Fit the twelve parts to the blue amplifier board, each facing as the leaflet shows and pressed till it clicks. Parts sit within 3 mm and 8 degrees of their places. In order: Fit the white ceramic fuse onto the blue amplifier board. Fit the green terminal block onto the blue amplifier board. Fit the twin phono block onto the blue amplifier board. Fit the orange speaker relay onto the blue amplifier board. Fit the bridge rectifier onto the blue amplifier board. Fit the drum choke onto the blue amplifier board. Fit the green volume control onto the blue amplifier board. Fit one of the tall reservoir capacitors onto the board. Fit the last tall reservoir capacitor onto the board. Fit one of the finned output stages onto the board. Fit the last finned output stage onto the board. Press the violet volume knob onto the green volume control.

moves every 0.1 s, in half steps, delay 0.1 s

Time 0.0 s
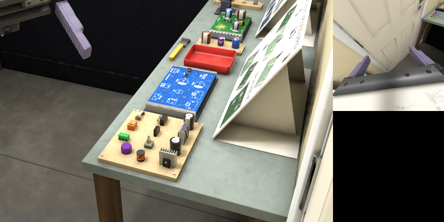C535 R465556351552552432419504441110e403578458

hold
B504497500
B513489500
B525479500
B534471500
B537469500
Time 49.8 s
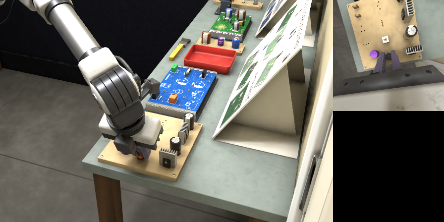C535 R488643418513592538594500466016e423554456

R474460536
R463480556
R463500558
R473510544
R484508522
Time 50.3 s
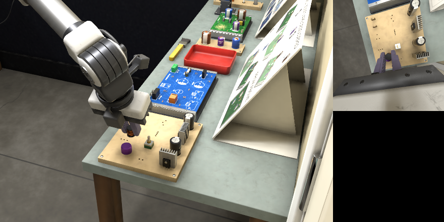C535 R481636428513592538594500466016e407548456

hold
hold
R500500500
R502500502500502500500
R504494508500506500500
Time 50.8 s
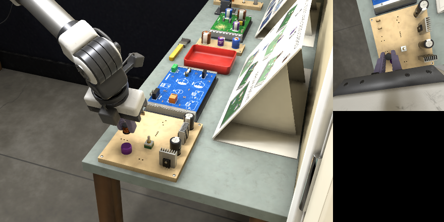C535 R479637430513592538594500466016e403548455

R508486514500512500500
R516484528500524500500
R527486542500538500500e456506497
R537492560500552500500e442530501
R543496569500564498500e444526497
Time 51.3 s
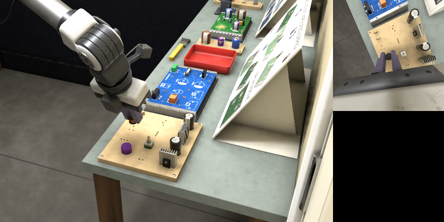C535 R484634437521592534585501447016e397547455

R549498579500572498500e456514495
R551500583500576500500
R551500581500576500500
R549500579500576498500
R549500579500574498500
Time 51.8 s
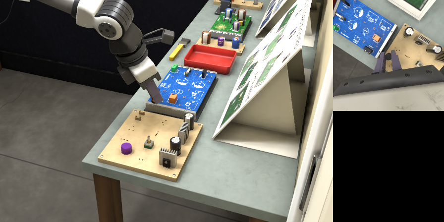C535 R497634457537592514537500407016e389552454

R549500577500574500500
R547500573502572500500
R543502569502568500500
R533512554502552500500
R520526534500534500500
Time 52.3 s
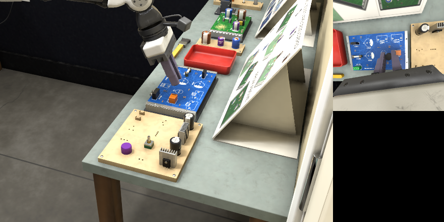C535 R509633476538592490476499403016e398565458

R510530516502516500500
R504526506
R500516502
hold
hold
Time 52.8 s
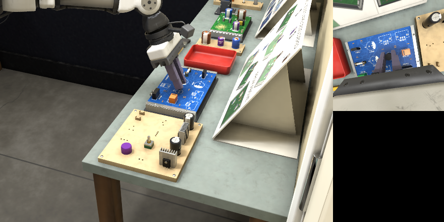C535 R511639479537592486466500406016e404572459

hold
R500504500
R500508498
R500514498
R500514500
R500512500
hold
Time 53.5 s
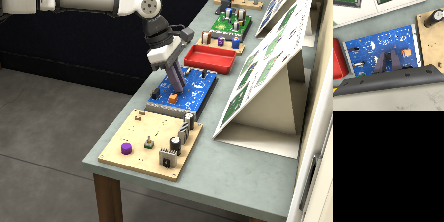C535 R511642479537592486466500406016e404573459

hold
R500508500
R500514500
R500520500500500500500
R500522500
R500512500
R500500500
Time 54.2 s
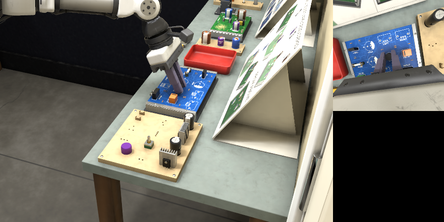C535 R511642479538591487466500406016e404574459

R500498500
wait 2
R500500500
R500500500500500500510
R500502500500500500509
hold
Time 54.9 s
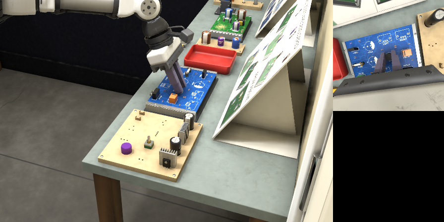C535 R511642479538591486466500406016e404574459

hold
R500500500
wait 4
R500488500
R500474498
R498460492
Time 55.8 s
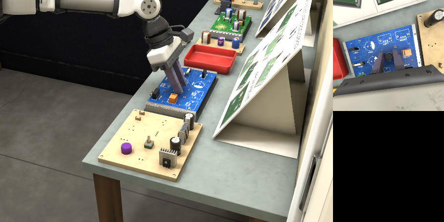C535 R511641479538592486466500406025e404573459

R494456480500500500503
R483468448
R471486416
R465498394
R463500390
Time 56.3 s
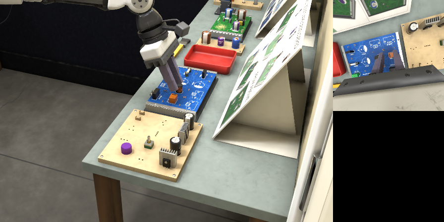C535 R506634466538592487466500406028e398567458

R463500388
R463502388498500498500
R465508392
R467514400e478492492
R473522418e490500496
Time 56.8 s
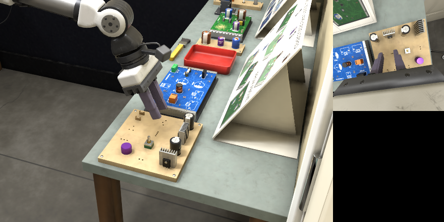C535 R497635438539591486467500406028e387561456

R479530438e494508500
R488530464
R494526482
R498516494
hold
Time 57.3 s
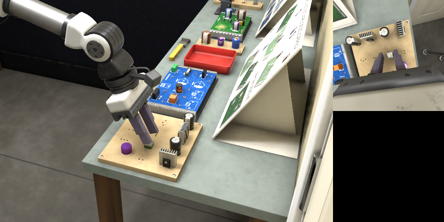C535 R493641427539591486466500406028e386562455

R500500500
hold
R500502500
R500510500
R500518498
R500520498
R500518500
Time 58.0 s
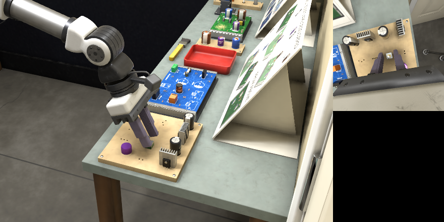C535 R493643427539591486466500406028e386564456

hold
hold
hold
R498500500500500500472
R498502500
R500502500
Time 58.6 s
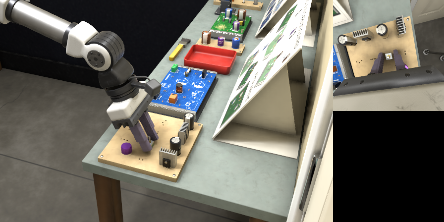C535 R493646427539591486466500406028e386565456

hold
hold
hold
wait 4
R500490500
R500476502
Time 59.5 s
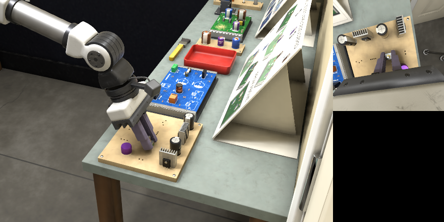C535 R493646427539591486466500406016e386565456

R500460508
R502450520
R505456544
R507472562
R507496556
